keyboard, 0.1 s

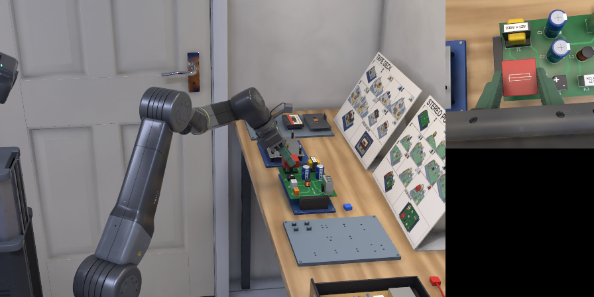R 194 843 1751, 56 82 6, 10 0 -99, 43. Base. Camera 1728, 0 42 91, 100 1 0

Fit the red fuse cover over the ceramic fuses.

> f1 x10
